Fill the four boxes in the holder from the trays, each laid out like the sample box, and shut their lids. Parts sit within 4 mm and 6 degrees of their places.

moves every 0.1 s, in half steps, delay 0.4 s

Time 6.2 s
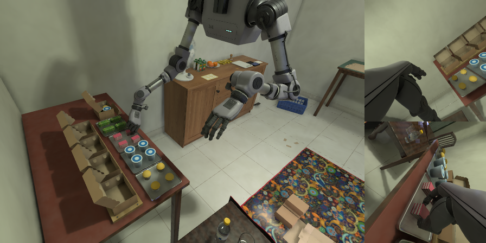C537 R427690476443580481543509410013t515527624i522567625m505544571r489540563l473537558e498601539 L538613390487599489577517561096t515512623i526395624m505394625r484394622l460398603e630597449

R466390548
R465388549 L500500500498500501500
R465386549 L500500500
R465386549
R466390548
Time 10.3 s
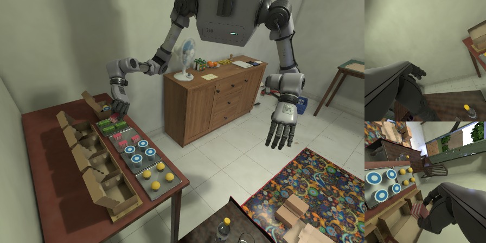C537 R428628429457580458578509438011t515529624i522566625m505544570r489541562l473538557e470601528 L591616384492598484543518589096t515512623i526395624m505394625r484394622l460398603e649599478

R500542500e500542500 L500540500e500542500
R500538500e500540500 L500540500e500540500
R500540500e500542500 L500540500e502542499
R500540500e500542500 L500540500e500542500
R500542500e500542500 L500540500e500542500
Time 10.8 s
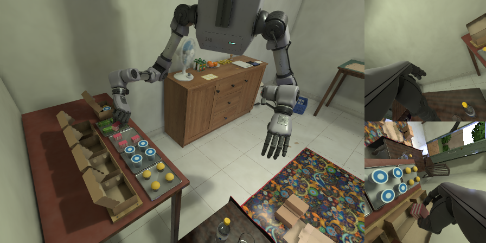C537 R428641429457580458578509438011t515529624i522566625m505544570r489541562l473538557e470613528 L591628384492598484543518589096t515512623i526395624m505394625r484394622l460398603e648610479

R500542500e500542500 L500542500e498542501
R500542500e500542500 L500542500e500542500
R500540500e500542500 L500540500e500542500
R500540500e500542500 L500540500e500542500
R500538500e500540500 L500538500e502540499
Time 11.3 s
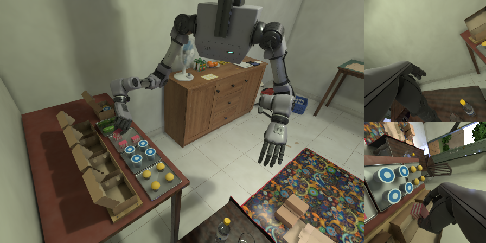C537 R428652429457580458578509438011t515529624i522566625m505544570r489541562l473538557e470624528 L591639384492598484543518589096t515512623i526395624m505394625r484394622l460398603e648621479

R500540500e500540500 L500540500e500540500
R500540500e500540500 L500540500e500540500
R500534500e497540500 L500534500e502540496
R500522500e496534501 L500524500e507534492
R500508500
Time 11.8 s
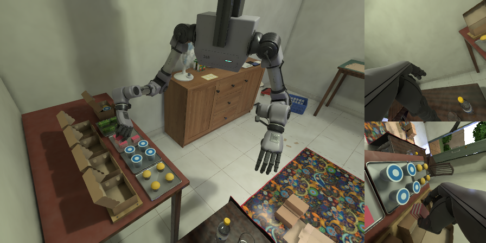C537 R428663429457580458578509438011t515529624i522566625m505544570r489541562l473538557e470635528 L591650384492598484543518589096t515512623i526395624m505394625r484394622l460398603e648632479

hold
hold
hold
hold
R478498508500506500500 L500502500
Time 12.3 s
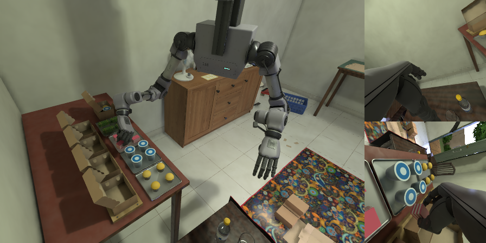C537 R428670429457580458578509438011t515529624i522566625m505544570r489541562l473538557e469644529 L591657384492598484543518589096t515512623i526395624m505394625r484394622l460398603e649641477

R451496519500510500500
R423492532500516500500
R405492538500522500500
R395492536500524500500
R390494527500524500500
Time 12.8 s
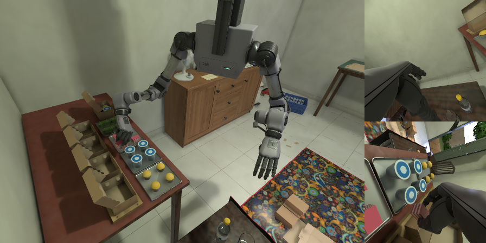C537 R425670430456580459576509436011t515529624i522566625m505544570r489541562l473538557e468643529 L592657384492598484543518589096t515512623i526395624m505394625r484394622l460398603e649641478

R393498507498526501500
R399506489498526501500
R419510476500522500500
R439510469501516502500
R459510471500512503500
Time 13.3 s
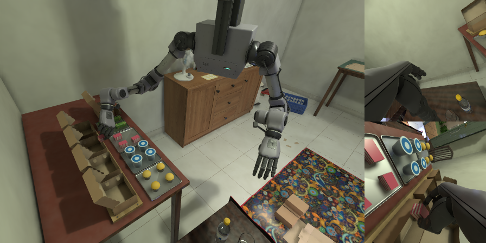C537 R399668438450581469562509422011t515529624i522566625m505544570r489541562l473538557e454634536 L591658385492598484543518589096t515512623i526395624m505394625r484394622l460398603e649641478

R476508480
R491504489
R497500497501502502500
hold
hold
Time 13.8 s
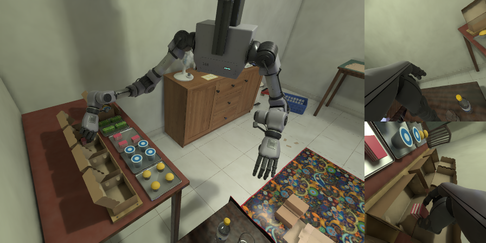C537 R381670433445580477549509413011t515529624i522566625m505544570r489541562l473538557e450630521 L591657384492598484543518589096t515512623i526395624m505394625r484394622l460398603e649641478

R500522500500502500500
R500544500500504500500
R500560500
R500564500
R500552500
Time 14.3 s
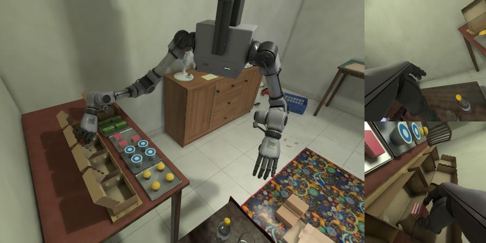C537 R380671432444580478548509413011t515529624i522566625m505544570r489541562l473538557e451630519 L591658384492598484543518589096t515512623i526395624m505394625r484394622l460398603e649641478

R500540500
R500526500
R500516500t500502500
R500508500t500501500i500499500
Rt500499500i500501500
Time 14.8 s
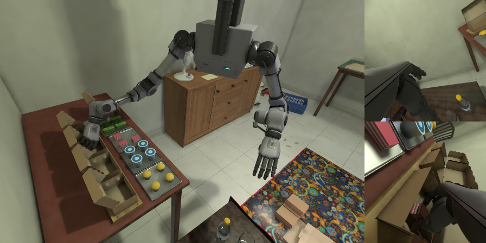C537 R380685432444580479546509412011t515529624i522566625m505544570r489541562l473538557e453632515 L591658384492598484543518589096t515512623i526395624m505394625r484394622l460398603e649641478

hold
Rt500499500i500501500
Rt500499500i500501500
Rt500497500i500503500
hold
hold
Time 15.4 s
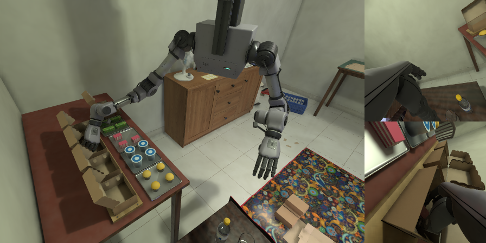C537 R380688432444580479546509412013t515527624i522567625m505544570r489541562l473538557e454632514 L591658384492598484543518589096t515512623i526395624m505394625r484394622l460398603e649641478

Rt500498500m500500502r500499502l500500501
R500500500501500502500m500500503r500499503l500499502
R503496497512498508500m500500503
R506494495525496518500m500500502
R507492492533496525500r500500501l500500501
R505492493537498530500t501502500i500499500m500500501
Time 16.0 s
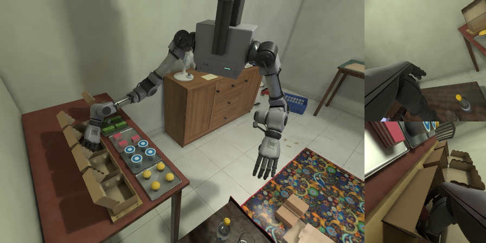C537 R380688432444580479546510412018t515524624i523570626m505544571r489541563l473538557e454632514 L591658384492598484543518589096t515512623i526395624m505394625r484394622l460398603e649641478

R500496500537500530500t501505500i500495500
R497500505531502529500t500505500
R495502507523502522500t500502500i500498500
R497502505514500514500t500503499i500498499m500500498r500500498l500500499
R498500501508500507500t500499500i500499500m500499500r500500501l500500501
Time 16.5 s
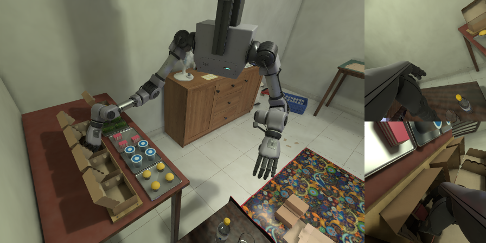C537 R380687432431572494545536418018t515523624i522570626m505544574r489540566l473538559e459634507 L591658384492598484543518589096t515512623i526395624m505394625r484394622l460398603e649641478

R501496502t500501500i500497500m500500499r500500499l500500499
R505476496t500501500i500498500m500500498r500500499
R508456494t500502500i500498500r500500497l500500498
R509440495t500500501i500501500m500500502r500500501l500500501
R507438499t500499500r500500502
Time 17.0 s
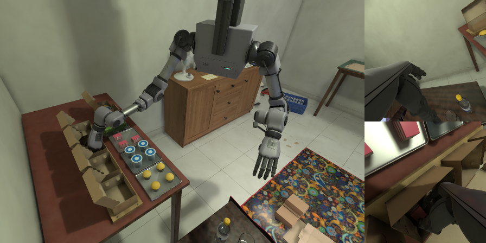C537 R379686434420560507537557427011t515529624i522565625m505543573r489540565l473538559e464634501 L591658384492598484543518589096t515512623i526395624m505394625r484394622l460398603e649641478

R503452500t500499500m500500502
R500470500
R500486500
hold
hold
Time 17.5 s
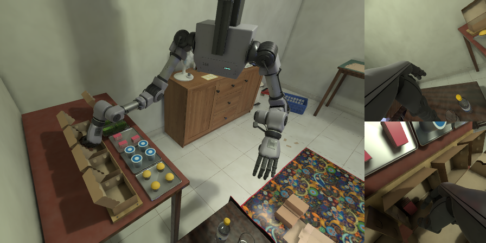C537 R381675433420560507537558427010t515529625i522564625m505543574r489540565l473538559e464635502 L591658384492598484543518589096t515512623i526395624m505394625r484394622l460398603e649641478

R500500500
R504498502t500498500i500502500
R520494515493500495500t500494500i501506500
R540490534488500489500t500491500i501509500
R559486558484500480500t500493500
R573482572479498474500
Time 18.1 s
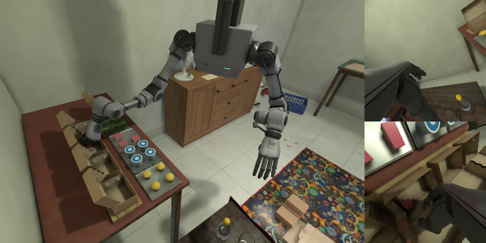C537 R381671433420560508536558427011t515528624i522564625m505543574r489540566l473538559e463634502 L591658384492598484543518589096t515512623i526395624m505394625r484394622l460398603e649641478

R579486585475498472500
R576496591476498470500
R568518587479496474500
R553538575481496477500
R534556552486498483500
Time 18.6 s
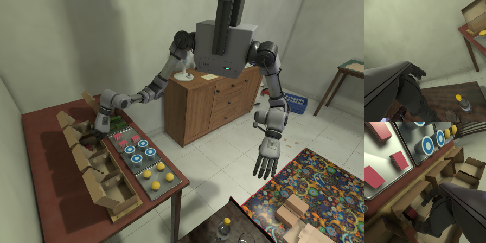C537 R393668443428570499543544421024t515520624i523573625m505543574r489540566l473538559e463639522 L591657384492598484543518589096t515512623i526395624m505394625r484394622l460398603e649641478

R517560527491500489500
R508550509
R504532505
R501516502
hold
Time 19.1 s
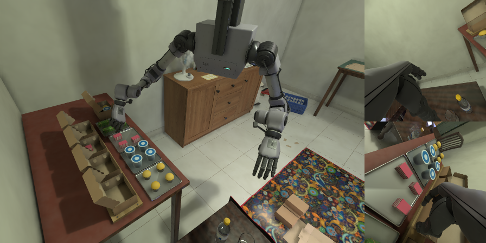C537 R409674462444581485551520416024t515519624i523574625m505543574r489540566l473538559e457630561 L591658385492598484543518589096t515512623i526395624m505394625r484394622l460398603e649641478

hold
hold
R500518503
R500536503502502499500t500503500i500499500
R501538502t500506500i500496500
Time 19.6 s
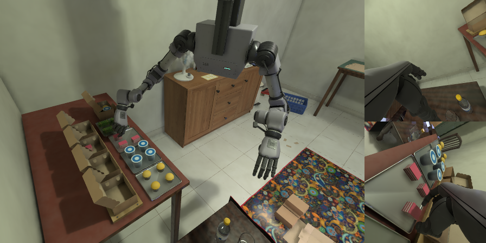C537 R411682463445582483551517416024t515519624i523574625m505543574r489540566l473538559e460632562 L591658384492598484543518589096t515512623i526395624m505394625r484394622l460398603e649641478

R500528500
R498514501t500504500i500496500
R500504500t500504500i500496500
Ri500496500
Rt500499500i500498500
